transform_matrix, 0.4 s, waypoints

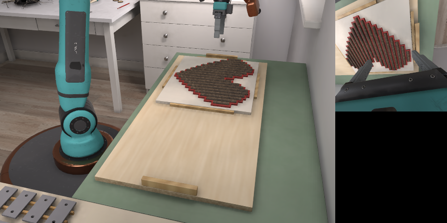R 652 140 165, -6 -19 -98, 34 92 -20, 110. Camera 372 -1155 603, 4 85 -52, 100 -6 -2
matrix: -0.938 0.341 -0.061 0.652 0.347 0.919 -0.187 0.140 -0.008 -0.196 -0.981 0.165; gripper: 0.110

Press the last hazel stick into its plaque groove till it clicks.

matrix: -0.938 0.341 -0.064 0.642 0.347 0.919 -0.187 0.137 -0.005 -0.198 -0.980 0.173
